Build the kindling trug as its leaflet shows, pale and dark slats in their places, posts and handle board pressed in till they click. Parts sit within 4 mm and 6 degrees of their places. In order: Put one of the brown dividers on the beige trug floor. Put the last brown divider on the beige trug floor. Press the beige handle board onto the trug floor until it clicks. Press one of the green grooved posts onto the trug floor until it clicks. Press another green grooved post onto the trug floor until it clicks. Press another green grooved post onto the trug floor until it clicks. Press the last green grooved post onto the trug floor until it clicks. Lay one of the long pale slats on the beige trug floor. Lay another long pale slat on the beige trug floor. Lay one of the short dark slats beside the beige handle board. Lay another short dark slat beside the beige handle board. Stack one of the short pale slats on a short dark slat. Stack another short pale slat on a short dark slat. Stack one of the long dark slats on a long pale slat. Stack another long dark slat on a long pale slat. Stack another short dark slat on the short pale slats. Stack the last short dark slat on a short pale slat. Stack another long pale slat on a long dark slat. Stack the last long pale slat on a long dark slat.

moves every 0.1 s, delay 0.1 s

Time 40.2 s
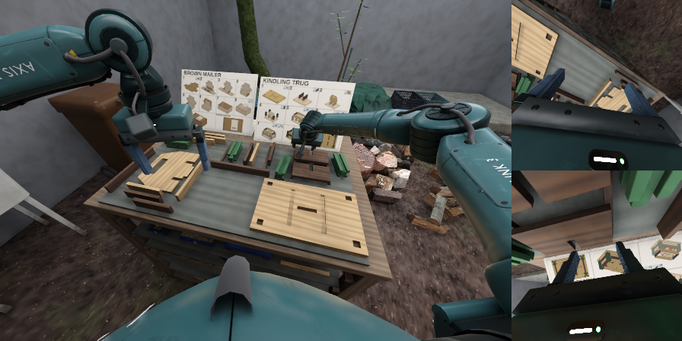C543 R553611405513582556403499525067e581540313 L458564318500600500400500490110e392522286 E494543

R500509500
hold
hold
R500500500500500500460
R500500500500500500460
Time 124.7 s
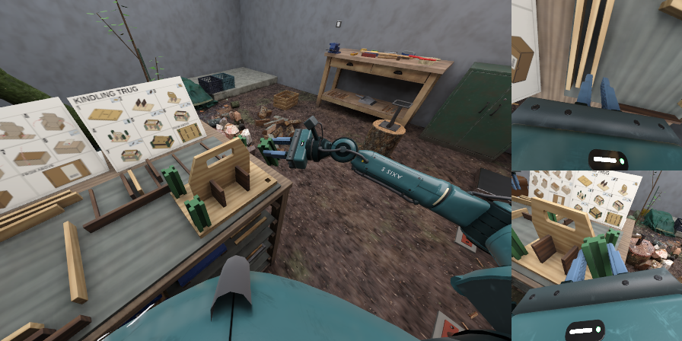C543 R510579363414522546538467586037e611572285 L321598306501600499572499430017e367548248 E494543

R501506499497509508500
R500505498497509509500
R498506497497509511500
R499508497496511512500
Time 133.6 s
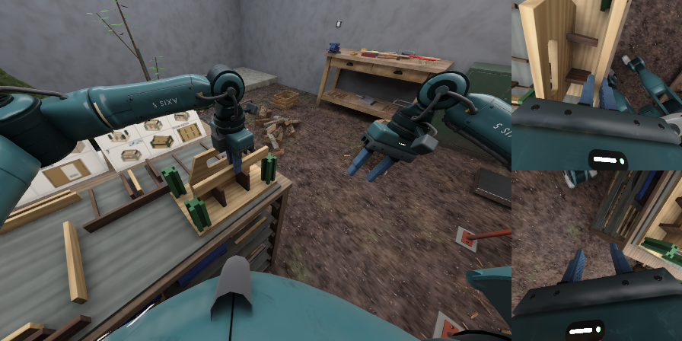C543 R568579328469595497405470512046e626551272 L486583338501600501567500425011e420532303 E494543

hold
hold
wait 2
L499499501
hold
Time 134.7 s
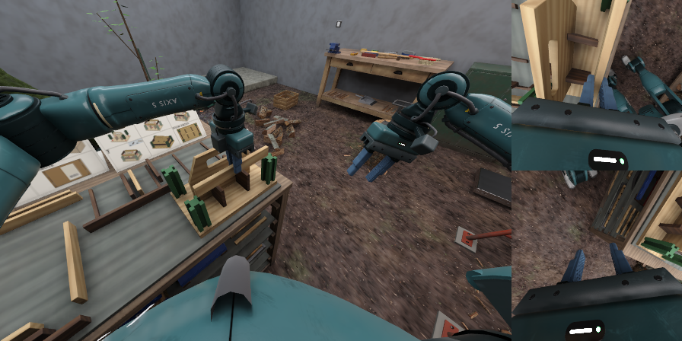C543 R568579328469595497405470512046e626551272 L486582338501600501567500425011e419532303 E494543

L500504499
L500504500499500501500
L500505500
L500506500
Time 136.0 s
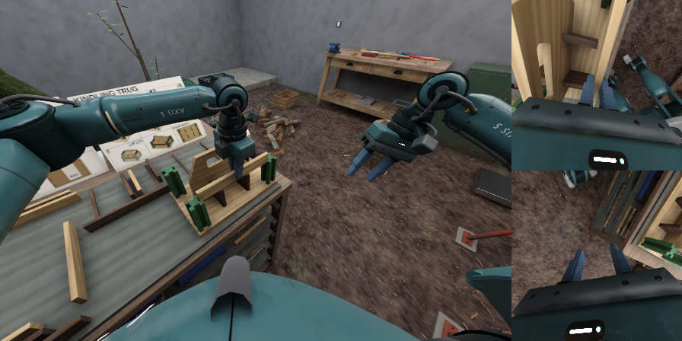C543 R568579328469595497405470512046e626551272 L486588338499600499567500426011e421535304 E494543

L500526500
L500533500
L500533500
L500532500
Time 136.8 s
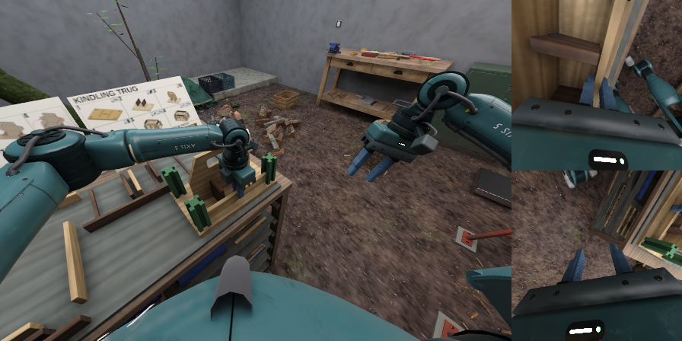C543 R568579328469595497405470512046e626551272 L486611338499600499567500426011e421546304 E494543

hold
hold
hold
L500500500500500500510
L500500500500500500509
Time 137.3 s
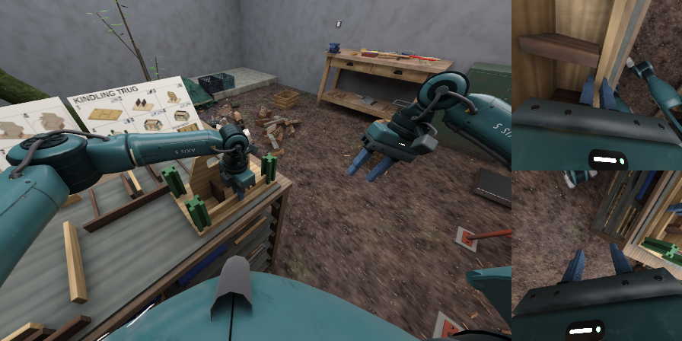C543 R568579328469595497405470512046e626551272 L486613338499600500567500426011e421547304 E494543

hold
hold
R493497502499500499500 L500492500
R480491506498501498500 L500478500
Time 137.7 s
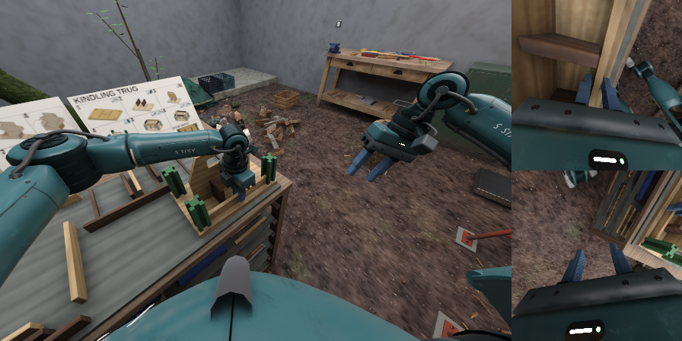C543 R568579328469595497405470512046e626551272 L486612338499600500567500426020e421547304 E494543

R469485511498502497500 L499465500500502500500
R463482512498502496500e475495538 L497456500500504500500
R461481512497501496500e474482537 L494451499501509500500
R461481513497501496500e473472535 L489450497502515499500
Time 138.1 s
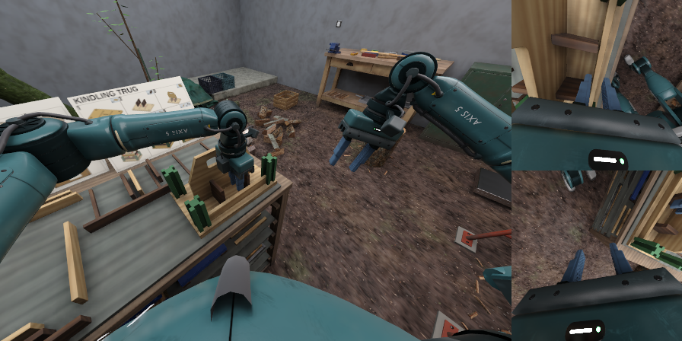C543 R555572333474596494404475515046e618553285 L485596338500600500564501423020e420541304 E494543

R462482513497502496500e472470531 L484451495503519498500e491488497
R463482512498502496500e471471527 L479452494503521498500e478476488
R467483511498502496500e472475522 L473455492503521498500
R472485509498502497500e473476518 L468458490503520498500
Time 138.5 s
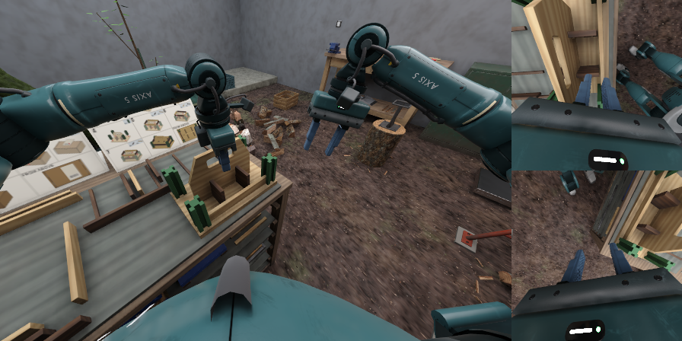C543 R538564338480597490403482518046e606540299 L478575336503600505538503408020e412531300 E494543

R480490506499501498500e481481511 L463465489503520499500
R491496503e492491504 L458473488503521499500
L454481486503521499500
L452490485502521499500
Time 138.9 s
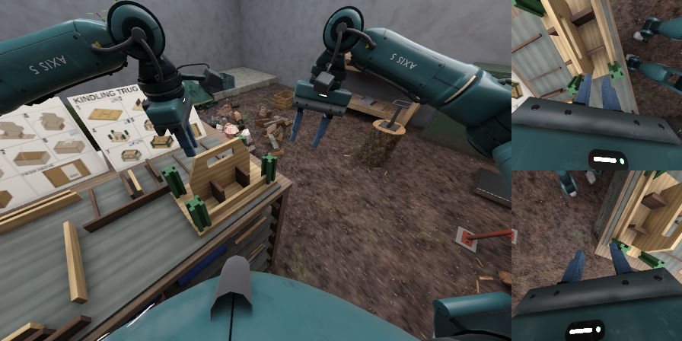C543 R531560341482598488403485520046e597532305 L461560331508599508508508401020e397525291 E494543

L450497485502521498500
L450504484502521498500
L451510485503521499500
L453517486503520499500
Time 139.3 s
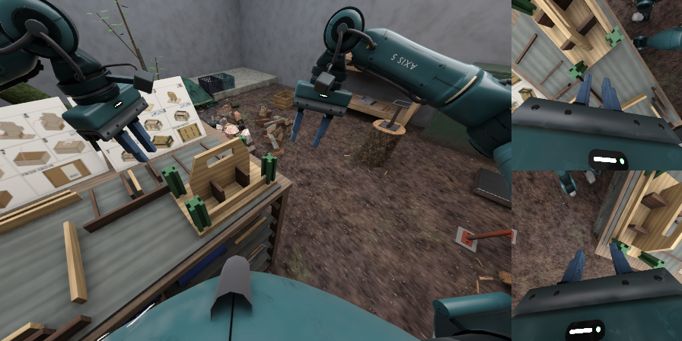C543 R531561341482598489403485520046e598532305 L439560324513599509477512403020e380530275 E494543

L457525487503520499500
L463532488503520498500
L472536491503519498500
L481535494502517499500
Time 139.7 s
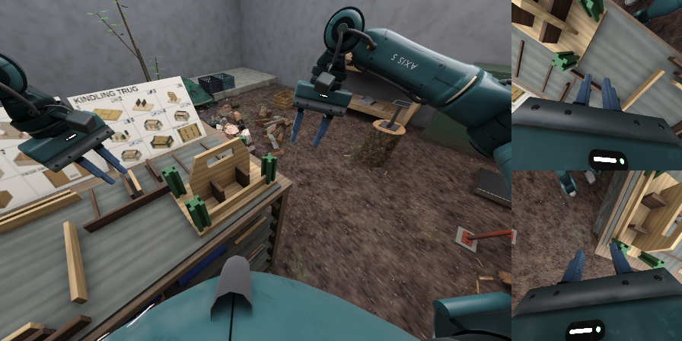C543 R531561341482598489403485520046e598532305 L421572318519598509450517415020e370538257 E494543

L489526497502512500500
L495512499
L499502499500501500500
hold
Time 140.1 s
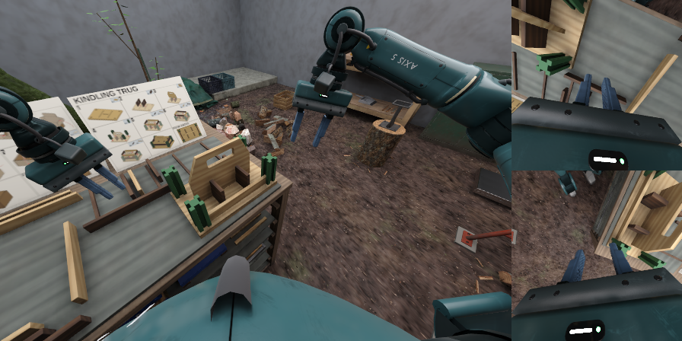C543 R531561341482598489403485520046e598532305 L416581317521597508438519424020e367541250 E494543

hold
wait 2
B500500505
B500500514
B500500524
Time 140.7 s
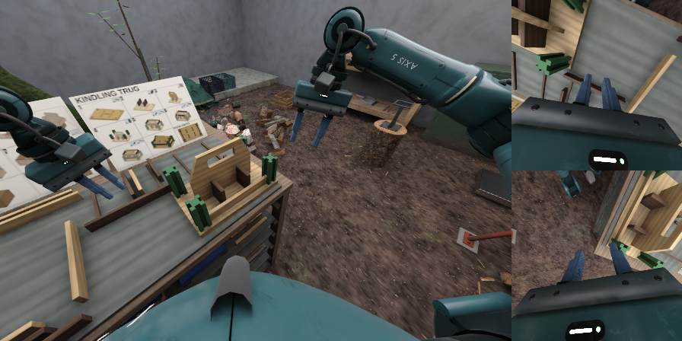C543 R531561341482598489403484520046e598532304 L417581317521598508438519424020e367541250 E494543

B500500533
B500500542
B500500550
B501500558
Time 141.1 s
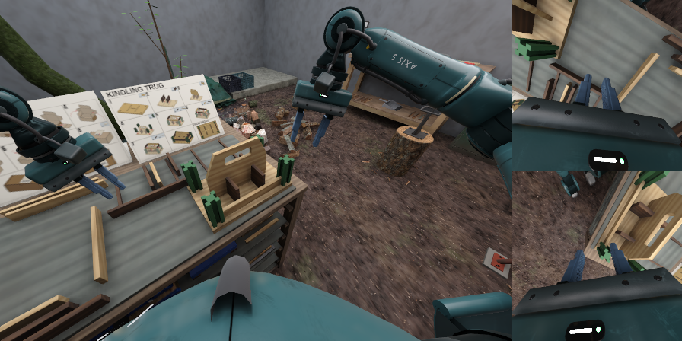C543 R531561341482598489403485520046e599532303 L417580317521598508439519424020e368541252 E494543

B501500564
B500500569
B500501573
B500501577
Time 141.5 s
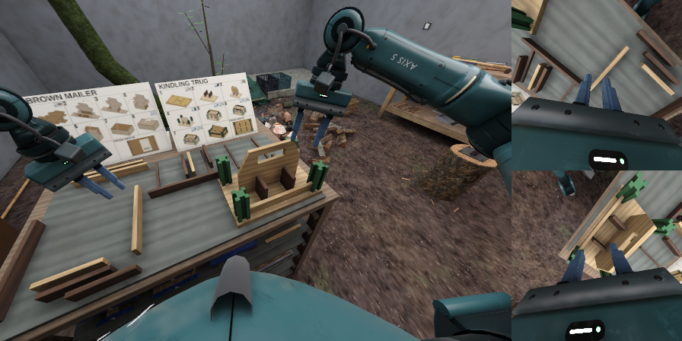C543 R531561341482598488403485520046e600532302 L417581317521598508439519424020e368541253 E494543

B500500580
B500500580
L501500500 B501500579
B501500578
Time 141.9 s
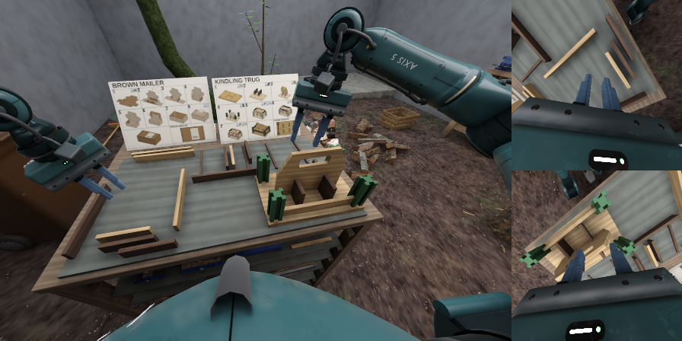C543 R531561341482598488403485520046e600532302 L417580317521598508439519424020e368541254 E494543

B500500575
B500500571
B500500565
L500500500 B501500559
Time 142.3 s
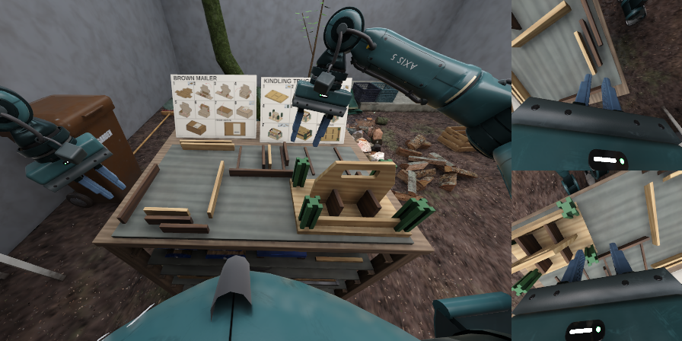C543 R531560341482598488403485520046e600532302 L417581317521597508439520424020e368541253 E494543

B501501552
B500501545
B500500536
B500500526
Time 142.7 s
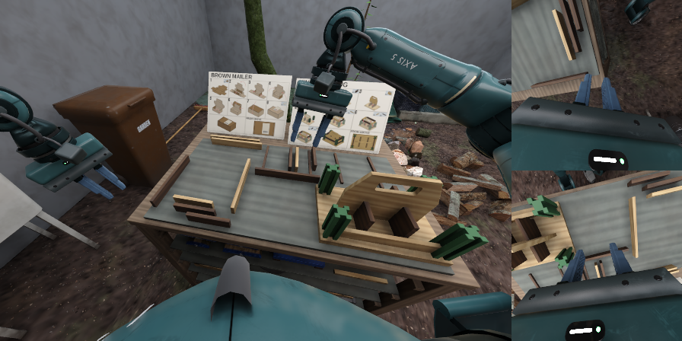C543 R531561341482598488403485520046e599532303 L417581317521597508439519424020e368541252 E494543

B500500516
B500500507
hold
hold
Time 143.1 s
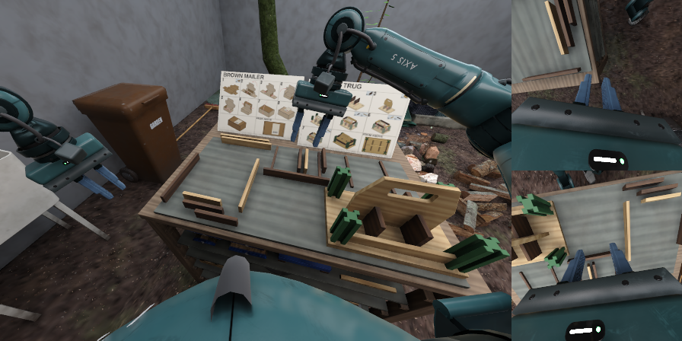C543 R531561341482598489403485520046e598532305 L417581317521597508439519424020e367541250 E494543

hold
hold
E498500
E483500
E455500
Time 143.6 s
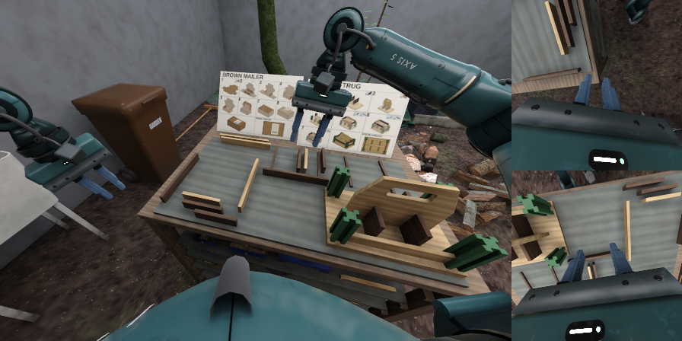C543 R531561341482598488403485519046e597532305 L416581316521598508439519423020e367541249 E494543

E422500
E397500
E389500
E400500
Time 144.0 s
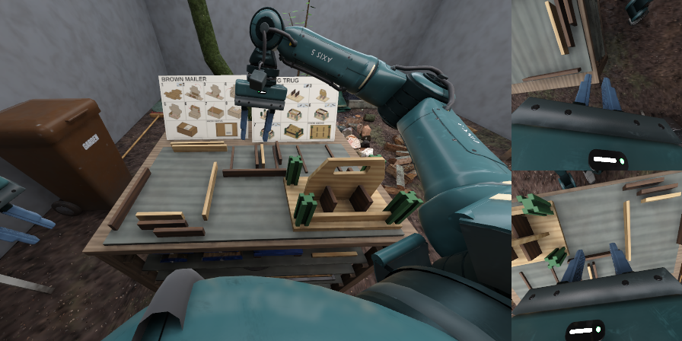C543 R493561345487598483402485486046e567532333 L392581284517598514467519407020e368541205 E475543

E430500
hold
hold
hold
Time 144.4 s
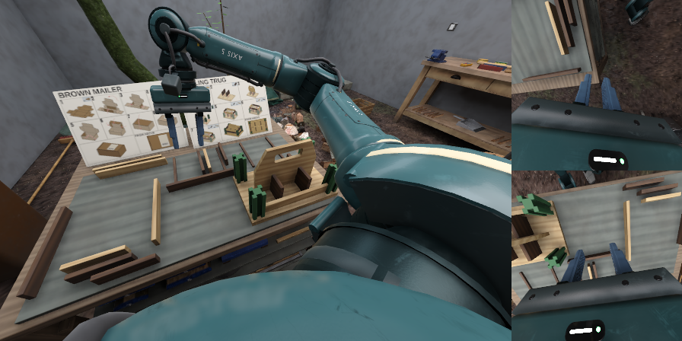C543 R459561338492598480410485458046e534532348 L381581250512598519496519402020e381541167 E458543

hold
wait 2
R498502499500500500480
R488513496502501499500
R476526493504502498500
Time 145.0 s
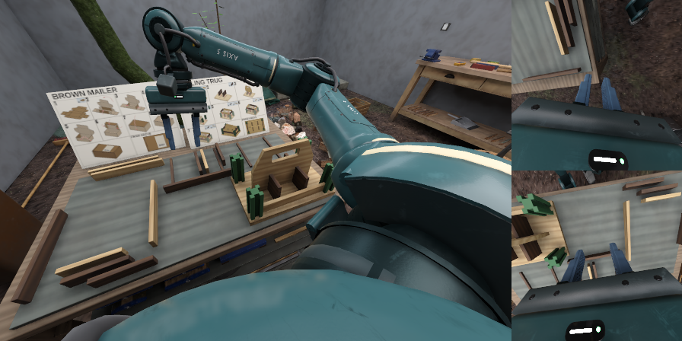C543 R458561337493598480411485457046e532532348 L381581249512598519497519402020e382541166 E457543

R468533490505502498500
R465536488506502498500
R465537488506502499500
R465537489506502499500
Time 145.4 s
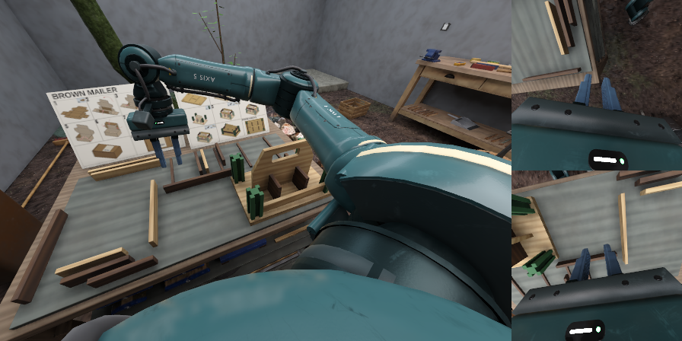C543 R445574333495599487409491460026e520536347 L381581249512598519497519402020e382541166 E457543

R466536489506503498500
R467534489506503498500
R470530490505502499500
R476525492504501499500
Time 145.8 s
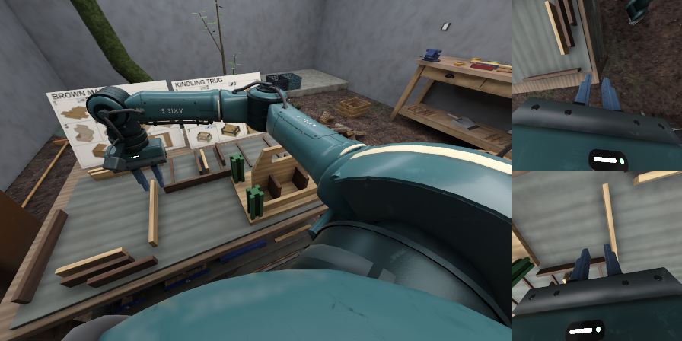C543 R430590329498600496407497463026e505541341 L381581249512598519497519402020e382541166 E457543

R487514496502501500500
R496504499
hold
hold
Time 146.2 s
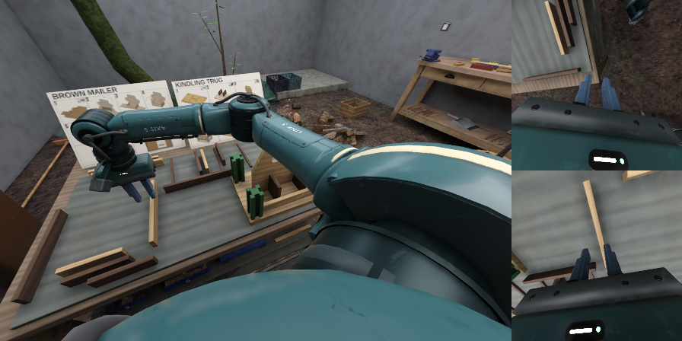C543 R423597326499600499407499464026e498544337 L381581249512598519497519402020e382541166 E457543

hold
hold
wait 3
R497503497500499500500
R494506493500498500500
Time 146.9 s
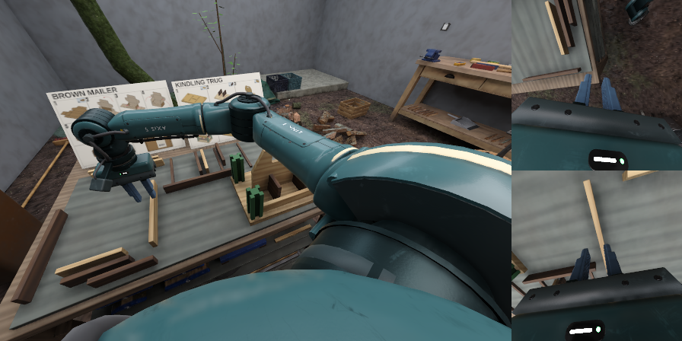C543 R423597326499600499407499464026e498544337 L381581249512598519497519402020e382541166 E457543

R495508494
R498510498
R500517500
R501524500
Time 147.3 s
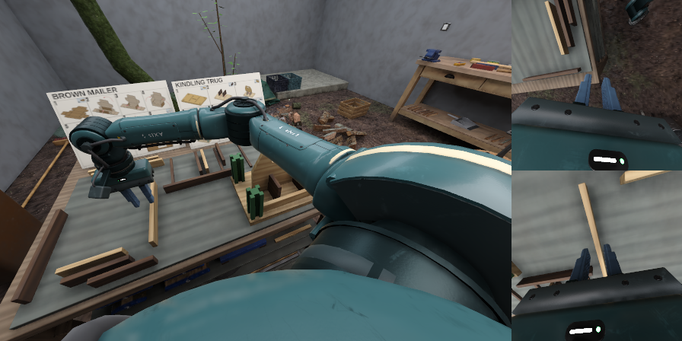C543 R421602325499600499407499463026e496546336 L381581249512598519497519402020e382541166 E457543

R500526500
R500525500
R500521500
R500517500
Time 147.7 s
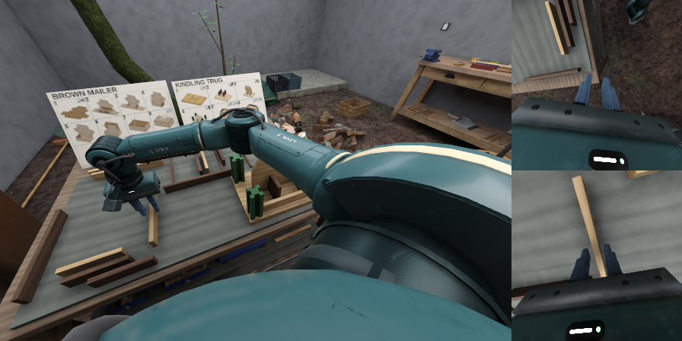C543 R421612325499600499407499463026e496551335 L381581249512598519497519402020e382541166 E457543

R500510500
hold
hold
hold
R500499500500500500474
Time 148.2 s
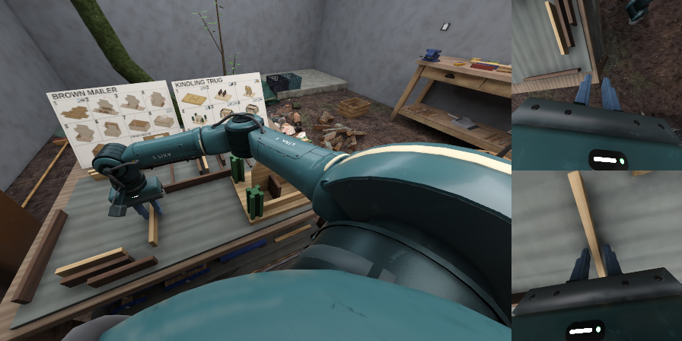C543 R421616325499600499407499463026e496553335 L381581249512598519497519402020e382541166 E457543

hold
R500500500
hold
hold
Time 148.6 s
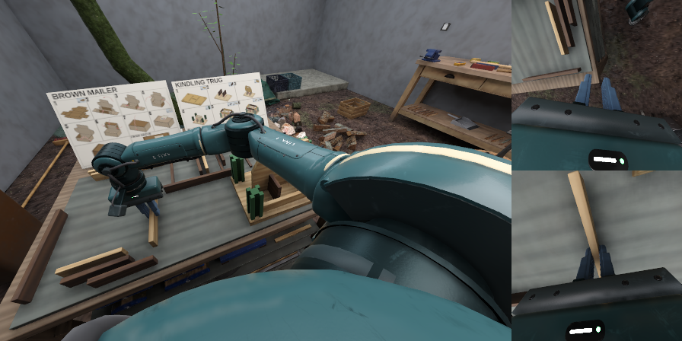C543 R421615325499600499407499463011e496553335 L381581249512598519497519402020e382541166 E457543

hold
R500495500
R500486500
R500477500
R500472500
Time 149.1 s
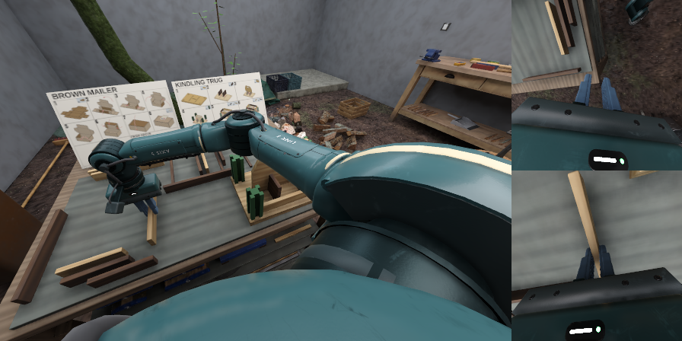C543 R421612325499600499407499463011e496552335 L381581249512598519497519402020e382541166 E457543

R500478500
R500490500
hold
hold
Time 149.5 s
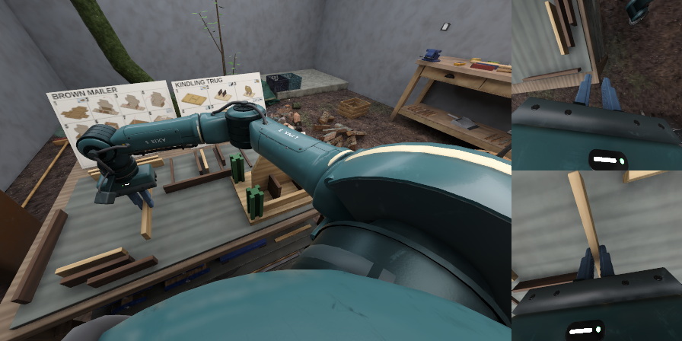C543 R421604325499600499407499463011e496547336 L381581249512598519497519402020e382541166 E457543

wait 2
R506482504500507500500
R514464508501515500500
R522457512501520500500
R529460516500521499500
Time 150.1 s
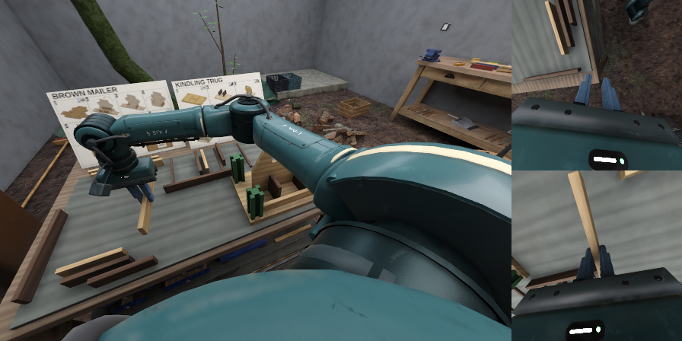C543 R424596326499600500404499473011e499544338 L381581249512598519497519402020e382541166 E457543

R536465520500522499500
R541472522500522500500
R544481524500522500500
R547489525500521499500
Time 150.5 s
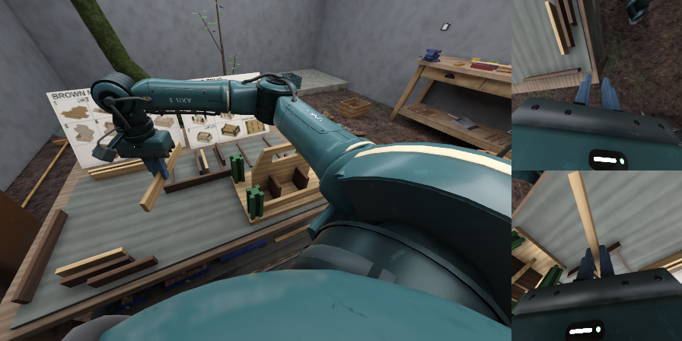C543 R440581334499600500400499506011e514537345 L381581249512597519497519402020e382541166 E457543

R548494526501521499500
R548498526501522499500e548496506
R548500526500522499500
R548500526500522500500
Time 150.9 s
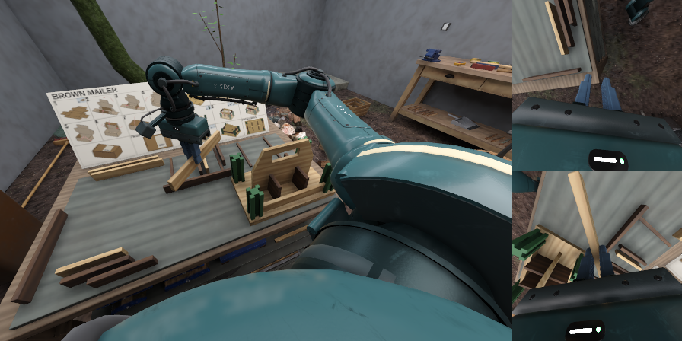C543 R461578345500600502407499538011e535535349 L381581249512597519497519402020e382541166 E457543

R549500526501521500500
R548500526501521499500
R548499526500521499500
R548500526500521500500
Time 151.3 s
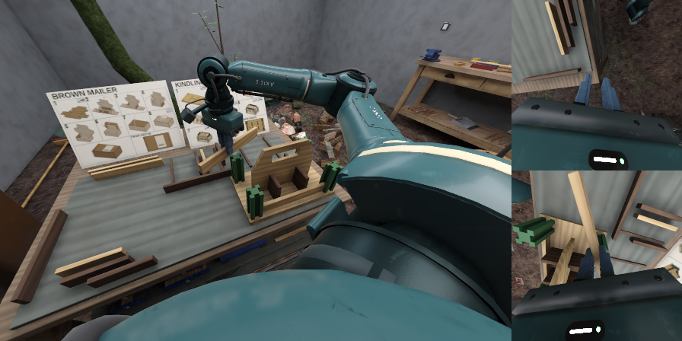C543 R482578357500600502425499566011e555536347 L381581249512597519497519402020e382541166 E457543

R547501526501521500500
R546502525501521499500
R540505521501518499500
R532507517501515499500
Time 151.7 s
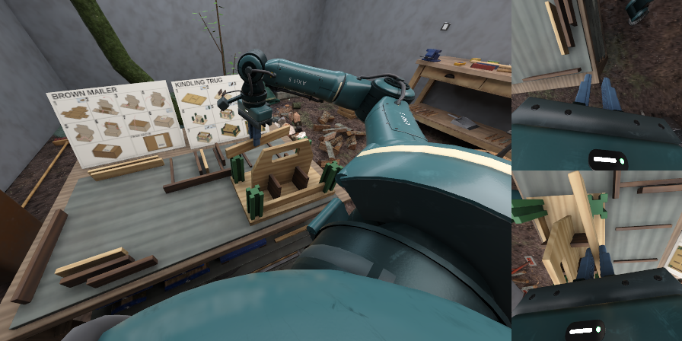C543 R503578368501600502450499587011e572538342 L381581249512598519497519402020e382541166 E457543

R518505510
R506501503500503500500
hold
hold
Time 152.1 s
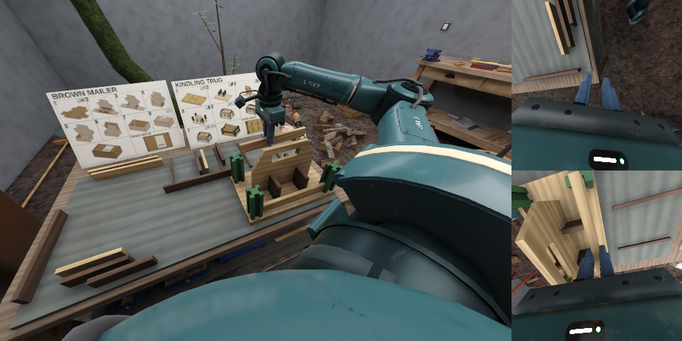C543 R512581372502600502463498593011e578539339 L381581249512598519497519402020e382541166 E457543

R499500500
hold
hold
R499500500
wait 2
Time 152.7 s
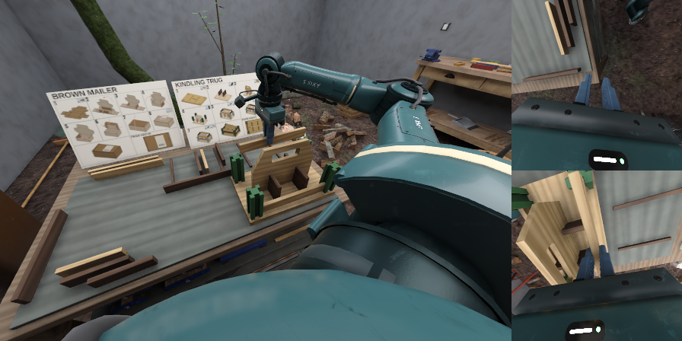C543 R512581372502600502463498593011e577539339 L381581249512598519497519402020e382541166 E457543

R500500500
hold
R500501500
R500503499499499500500
R500504499
R501504500499500500500
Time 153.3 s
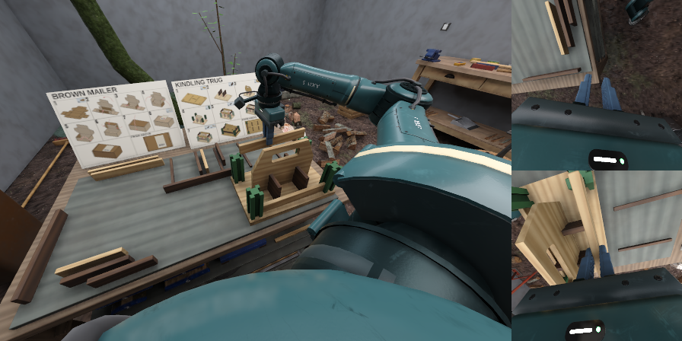C543 R512581372502600502462499593011e577539339 L381581249512598519497519402020e382541166 E457543

R500504500
R500506500
R499506499
R498503499
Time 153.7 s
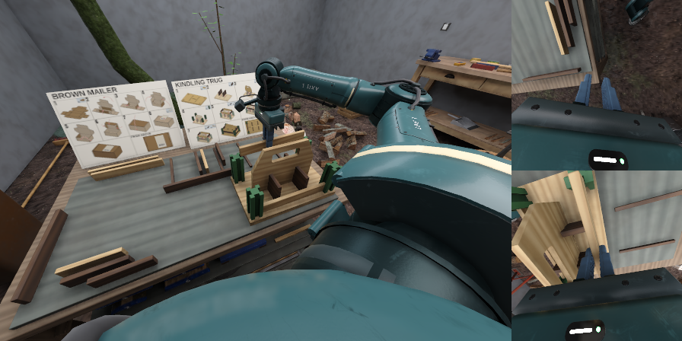C543 R512584372502600501463500593011e577540339 L381581249512598519497519402020e382541166 E457543

R498503499
R499505500500500502500
R500505500499500503500
hold
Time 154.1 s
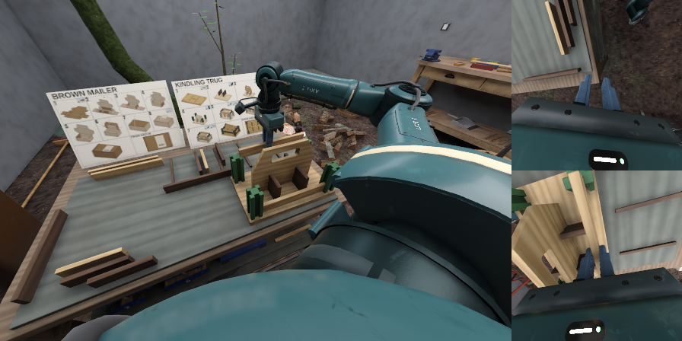C543 R511586372500600501463499593011e578540339 L381581249512598519497519402020e382541166 E457543

hold
hold
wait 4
R500512500
R500526500
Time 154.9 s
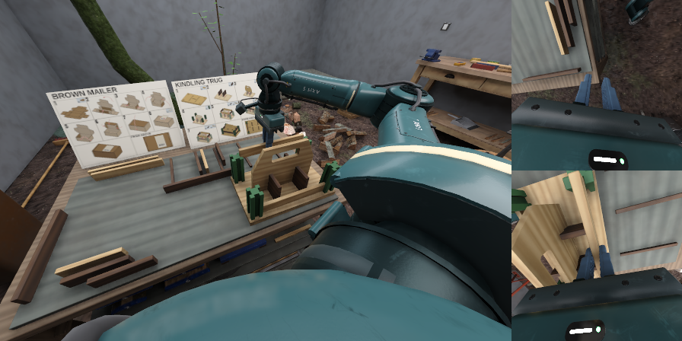C543 R511586372499600500463500593011e578540339 L381581249512598519497519402020e382541166 E457543

R501533500
R501533499
R501532499e500501501
R500528500e499502500
